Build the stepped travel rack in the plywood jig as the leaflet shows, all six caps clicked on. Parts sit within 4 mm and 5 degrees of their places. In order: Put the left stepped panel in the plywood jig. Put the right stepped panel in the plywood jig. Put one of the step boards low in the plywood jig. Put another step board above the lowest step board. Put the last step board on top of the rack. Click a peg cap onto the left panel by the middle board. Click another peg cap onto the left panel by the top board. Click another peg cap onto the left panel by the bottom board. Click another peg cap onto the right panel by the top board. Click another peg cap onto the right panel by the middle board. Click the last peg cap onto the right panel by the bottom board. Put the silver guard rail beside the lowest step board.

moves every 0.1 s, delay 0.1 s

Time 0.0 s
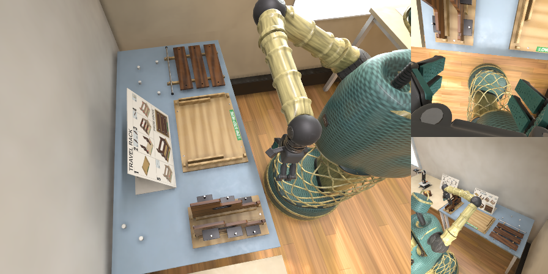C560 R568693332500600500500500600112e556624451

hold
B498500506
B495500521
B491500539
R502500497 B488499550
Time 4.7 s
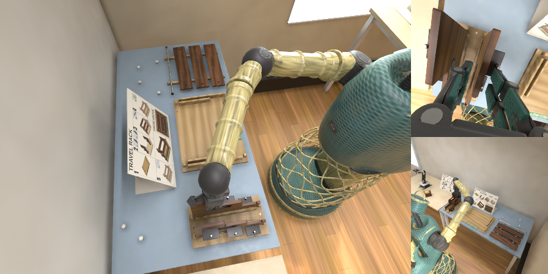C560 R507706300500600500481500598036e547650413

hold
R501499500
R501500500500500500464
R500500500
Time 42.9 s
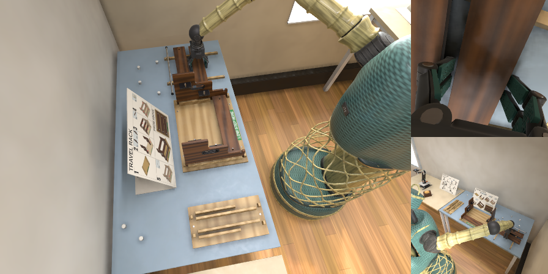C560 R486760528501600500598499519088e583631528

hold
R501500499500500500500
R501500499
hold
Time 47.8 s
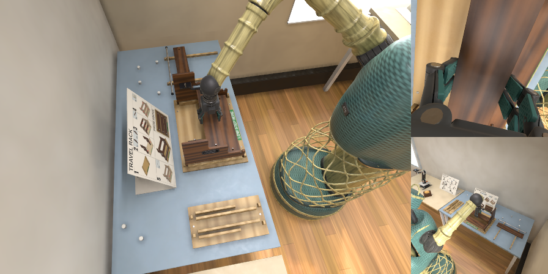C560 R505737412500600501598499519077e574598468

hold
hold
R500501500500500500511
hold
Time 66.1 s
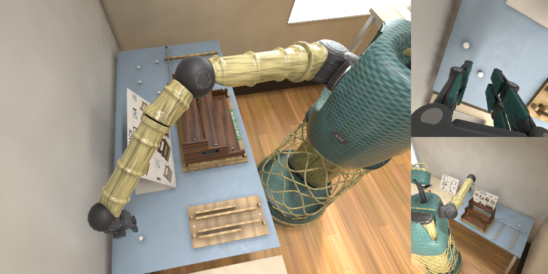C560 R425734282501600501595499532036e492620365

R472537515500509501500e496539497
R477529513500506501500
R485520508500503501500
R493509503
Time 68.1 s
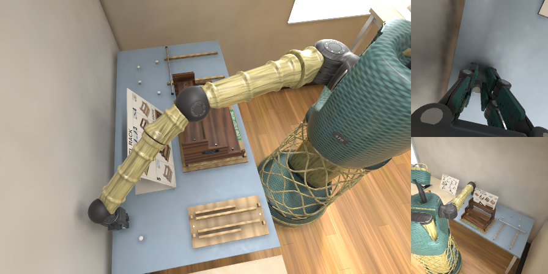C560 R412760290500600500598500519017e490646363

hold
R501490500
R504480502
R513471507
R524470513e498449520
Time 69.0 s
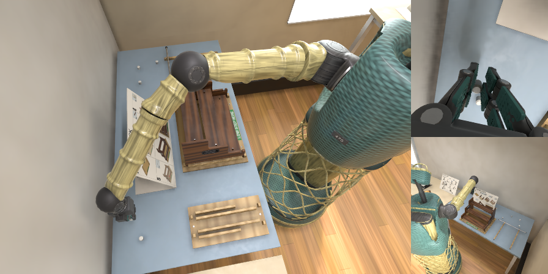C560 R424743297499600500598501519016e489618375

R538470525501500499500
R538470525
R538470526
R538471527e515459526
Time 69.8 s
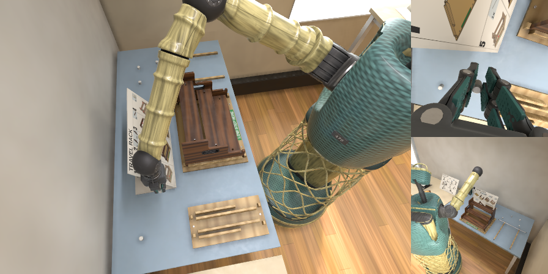C560 R457718320499600500598501519016e500579399

R536474531e521469530
R536475531e522471531
R535474532e523472533
R535474533e525473534
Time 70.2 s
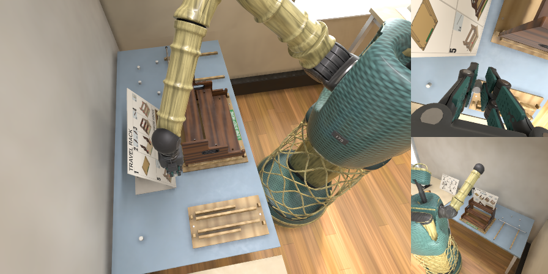C560 R472707334499600500598501519016e509565412

R534475533e525475534
R533478534e525478534
R533485535e525481533
R535492538e524484531
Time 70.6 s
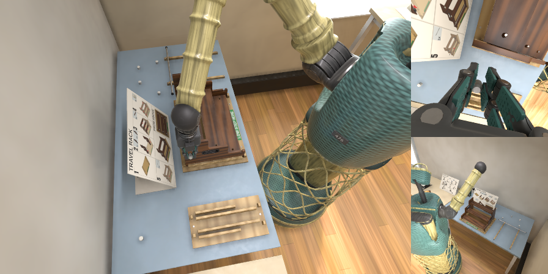C560 R487696348499600500598501519016e520554427

R535497540e524486530
R534500539e523488527
R528509533e515493516
R522520527
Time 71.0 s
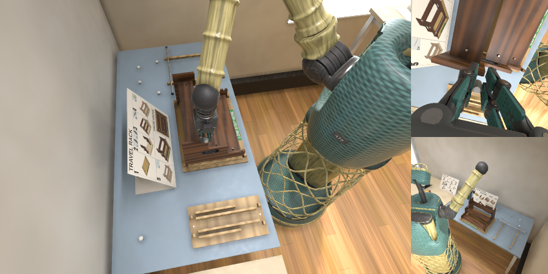C560 R502694365500600500598500519016e531548441

R514535518
R509545511
R506548508e478509451
R506545507
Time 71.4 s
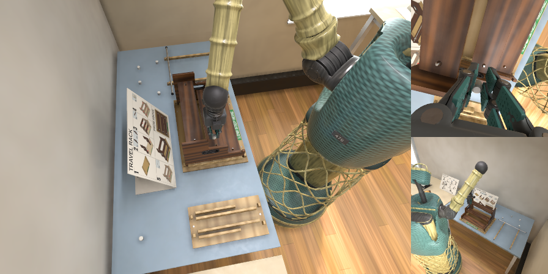C560 R509708373500600501598500519016e528549435

R506535506
R505524504
R502512503
hold
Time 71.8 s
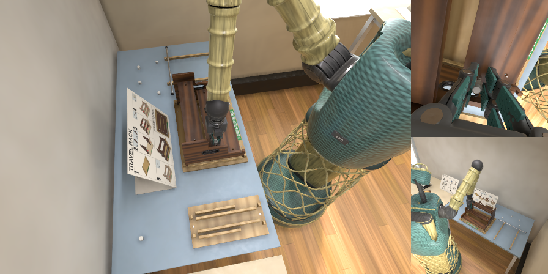C560 R511724376500600501598500519016e521553415

hold
hold
hold
hold
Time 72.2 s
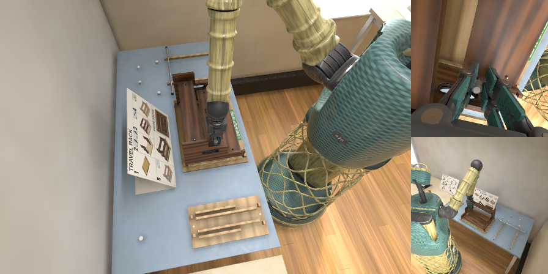C560 R511725376500600500598500519016e520553414

hold
R500500499
hold
hold
hold
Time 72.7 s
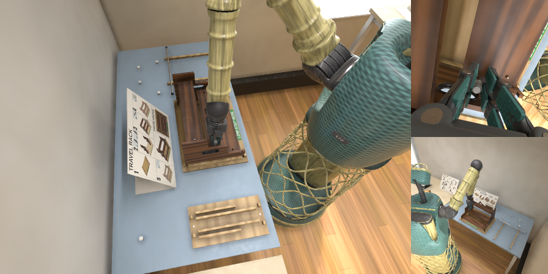C560 R511725376500600500598500519016e520553414

R501504500
R503508500
R502511500
R501510500
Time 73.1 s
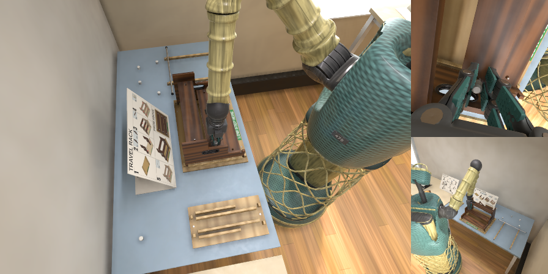C560 R511726376500600500598500519016e520554411

R500508500
R500507500
R500506499e500502482
R500506499
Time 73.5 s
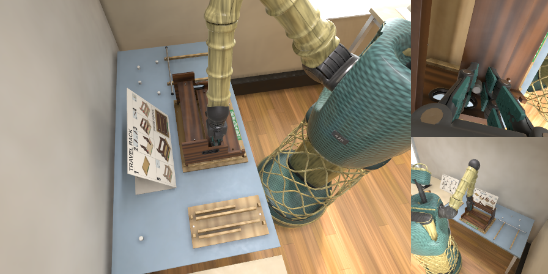C560 R511730376500600500598500519016e519555404

R500506499
hold
R500502499
R500499499
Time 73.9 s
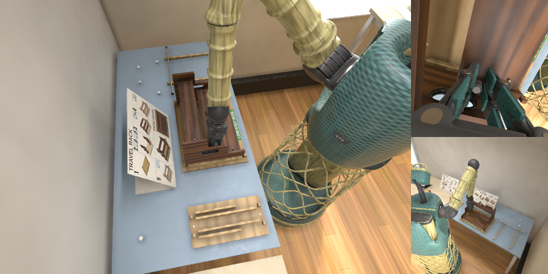C560 R511730376500600500598500519016e519555403

R500498499
hold
hold
R500499500500500500514
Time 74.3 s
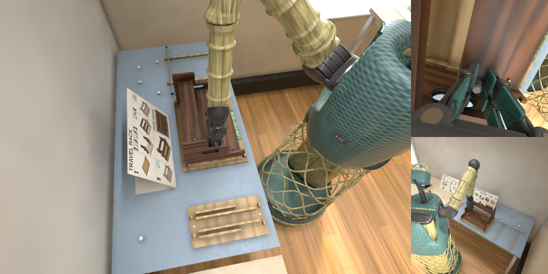C560 R511730376500600501598500519016e519555404

hold
hold
hold
hold
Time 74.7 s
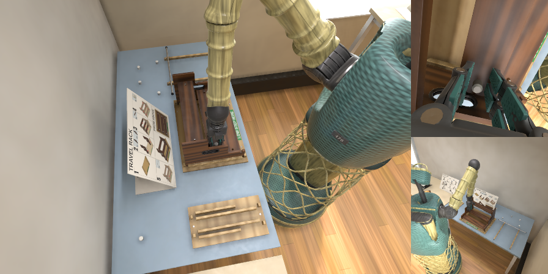C560 R511730376500600501598500519031e519555404

hold
R500489499
R500477499
R499463499
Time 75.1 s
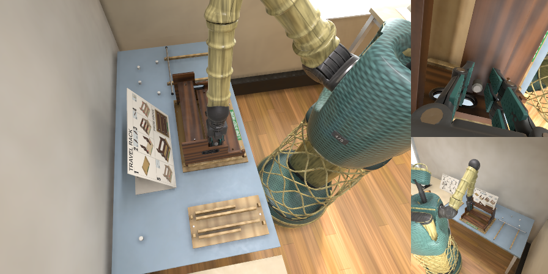C560 R511728376500600501598500519031e519554407

R499454498e523484562
R498449496
R497449493
R491457485
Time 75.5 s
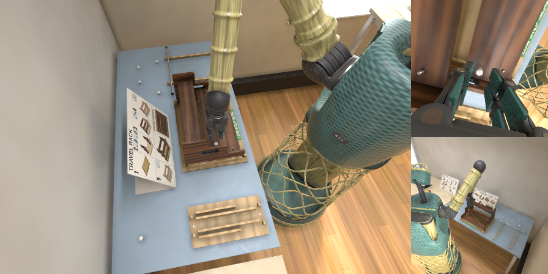C560 R510710375500600500598500519031e528548433

R484467477
R477481468e493502490
R473492461
R471499457
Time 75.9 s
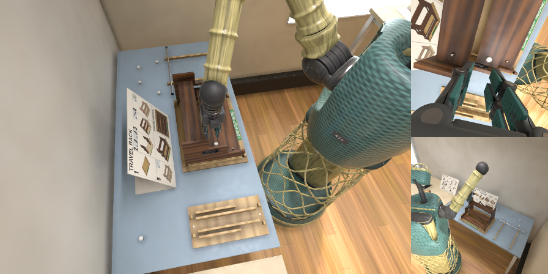C560 R504695366500600500598500519031e531547441

R470503458
R470512460e476515463
R472521462499500501503
R472526461
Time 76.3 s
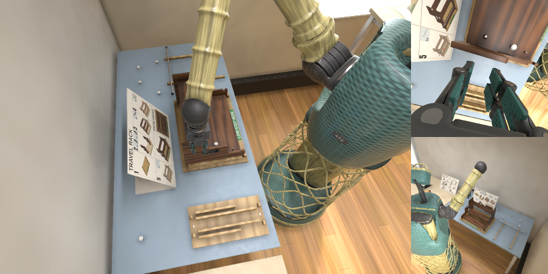C560 R492697349501600501598499519031e521553427

R471528461
R470529462e476528459
R470529463e479528460
R471529462e479531462
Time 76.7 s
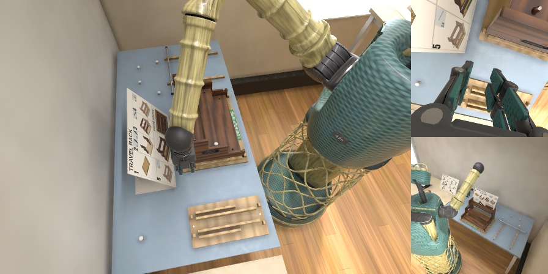C560 R479709333501600501598499519034e510564409

R470529462499500501503e479534464
R469530463e481535465
R468530463e483537466
R469529463e485538467
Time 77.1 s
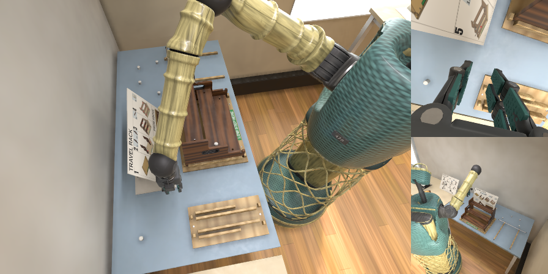C560 R466721316501600501598499519037e501578394

R469529463e486540468
R469529465e488541469
R468530464e490544468
R468529464e492545469
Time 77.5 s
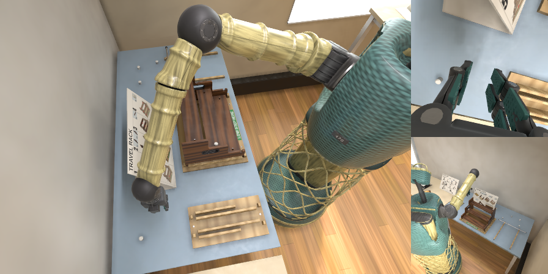C560 R453733301501600501598499519037e495596380

R468529465e494547469
R469528466e496549469
R470527469e499548471
R476521476
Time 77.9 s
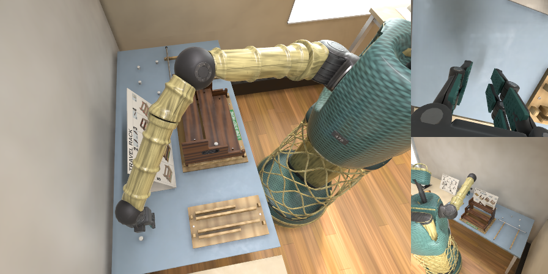C560 R440745286501600501598499519037e492616367

R485515483
R492507492
hold
hold
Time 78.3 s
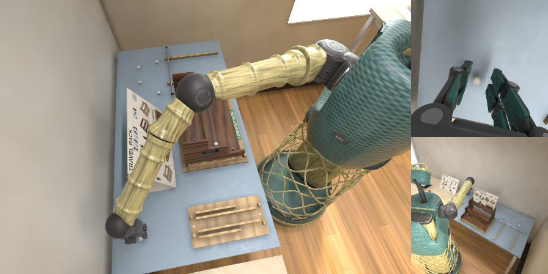C560 R432752278501600501598499519037e493630359

hold
R500507499
R500514499
R501518500
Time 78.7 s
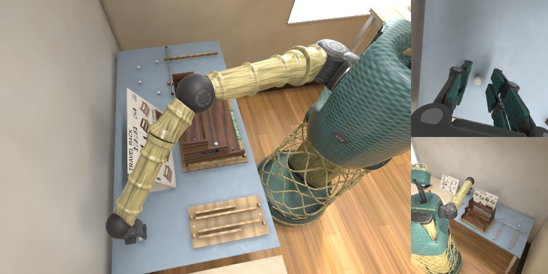C560 R432753278500600500598500519037e493630359

R501516500
R501509500
hold
hold
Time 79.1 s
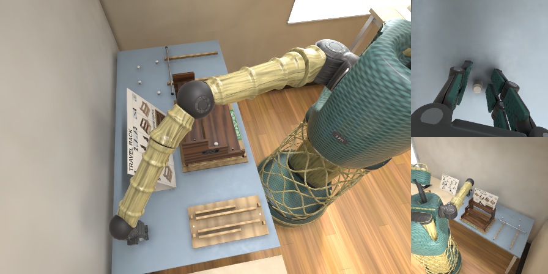C560 R432760278500600500598500519037e492635358

R500500500500500500471
hold
hold
hold
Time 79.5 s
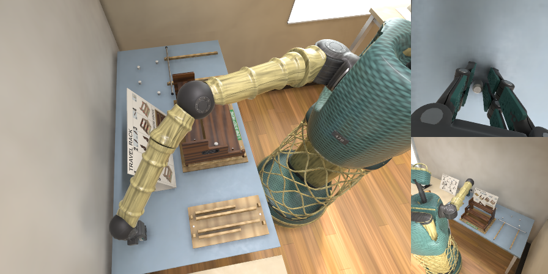C560 R432760278500600500598500519017e492635358

hold
hold
hold
R502489501
R504478504
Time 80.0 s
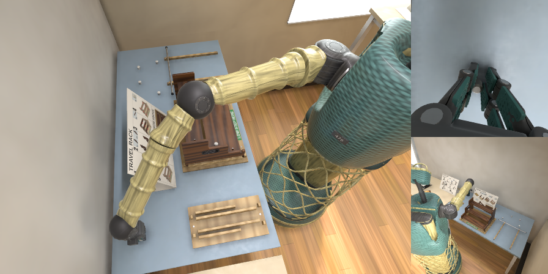C560 R432760278500600500598500519016e492635358

R510470513e499465513
R517468524
R522466532
R525466537
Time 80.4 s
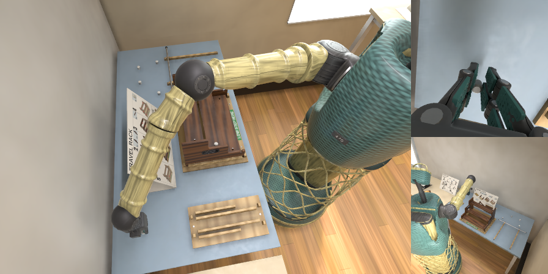C560 R437747285499600500598501519016e492621364

R526467539e504451534
R527467539e507453534
R527466538e509456535
R526467539e510459537
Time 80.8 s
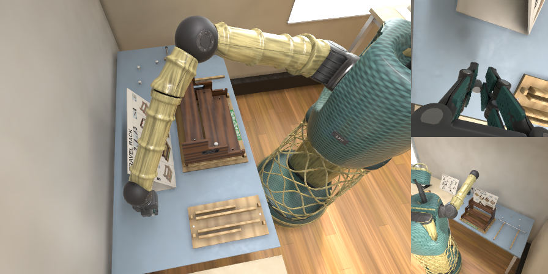C560 R448733302499600500598501519016e494599380

R525466540e512460537
R524467540
R525467540
R525467540
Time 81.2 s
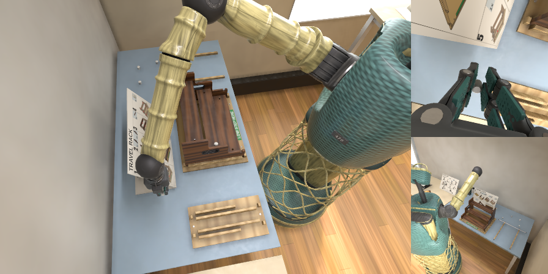C560 R459719318499600499598501519016e499582396

R524467541e519468541
R523467540e521470540
R523467540e522472543
R523468541e523476544
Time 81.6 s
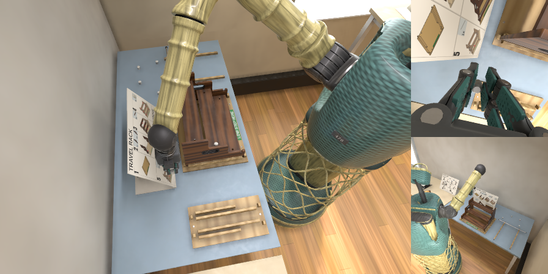C560 R469705336499600499598501519016e507567414

R523473542e523479544
R523481543e522484543
R523491545e521488541
R523500546e519492538
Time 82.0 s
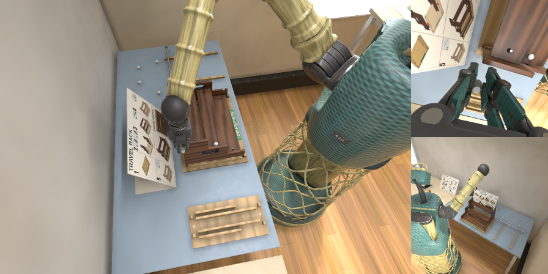C560 R479695354499600499598501519016e517558434

R520512540e511497525
R516522531
R510525520
R506521512
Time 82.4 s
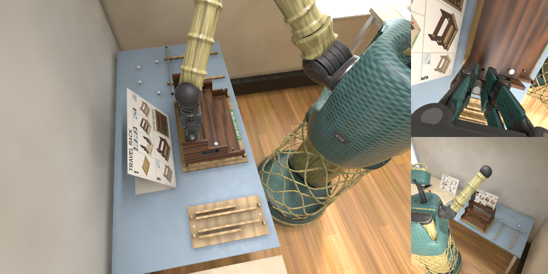C560 R487701369500600500598500519016e522557446

R503511506
R502503503
hold
hold
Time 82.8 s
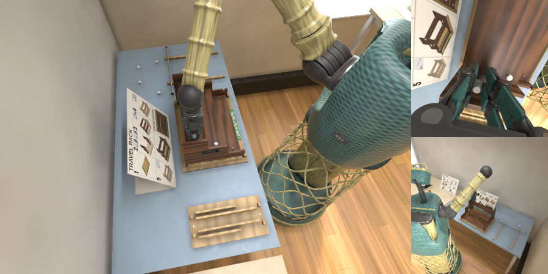C560 R487705372500600500598500519016e521558445

R501505499
R501510499501500500500
R501511499
R500510499
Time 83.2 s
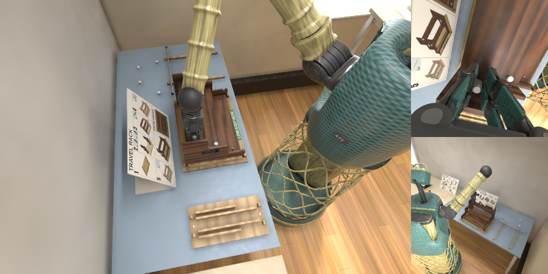C560 R488708372500600501598500519016e520558444

R500508500
R500507500
R500506500
R500506500
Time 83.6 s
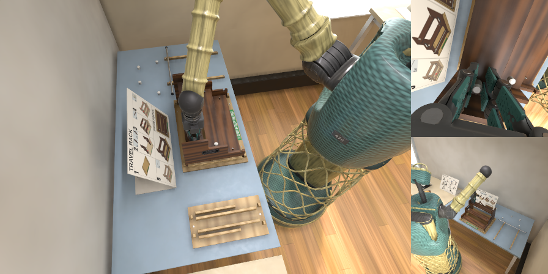C560 R488711372500600501598500519016e518560441

R500506499e499500492
Re499499492
R500502500
R500499500
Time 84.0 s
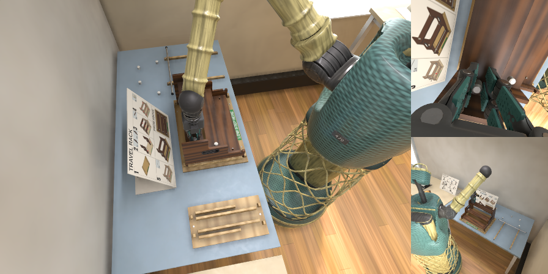C560 R488711372500600501598500519016e518560441

hold
R500498499
hold
hold
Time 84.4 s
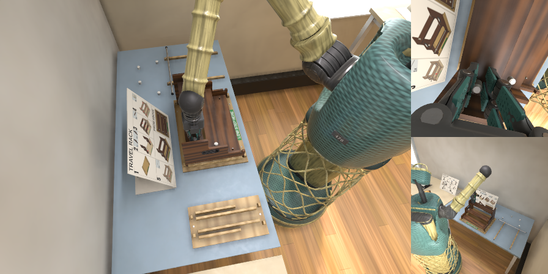C560 R488711372500600501598500519016e518559441

hold
R500500500
hold
hold
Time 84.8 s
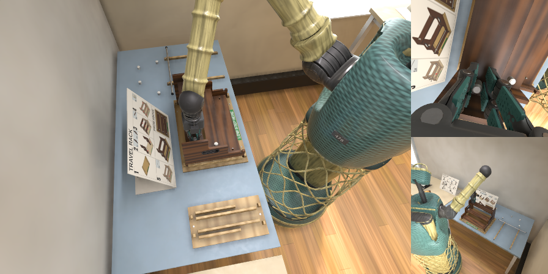C560 R488711372500600501598500519016e518559441

hold
R501499499500500500514
hold
hold
R500500500
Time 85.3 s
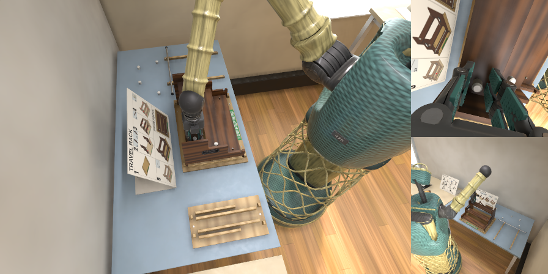C560 R488710371500600501598500519031e518559441

hold
hold
R501491500
R501481500
R500471500
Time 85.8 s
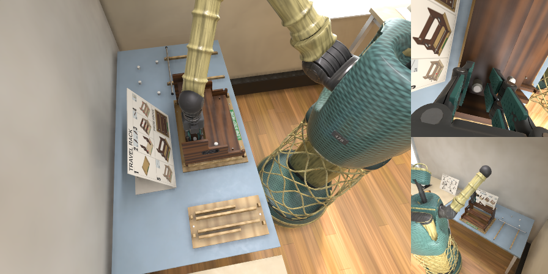C560 R488709372500600501598500519031e519559442

R500467500
R500471499e515491514
R501479499e511493508
R501490499e506497504
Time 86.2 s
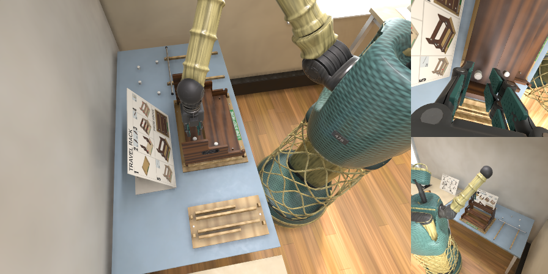C560 R488697372499600501598500519031e525555449

R500497500e501500502
hold
hold
hold
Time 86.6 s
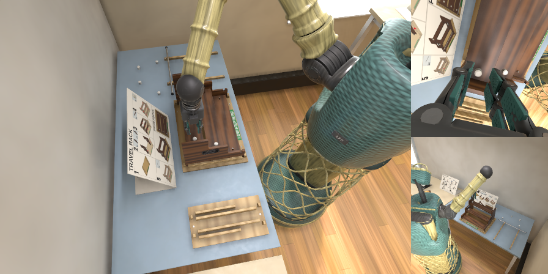C560 R487694372500600501598500519031e526555451

B498500503
B494500509
B489500516
B485500523
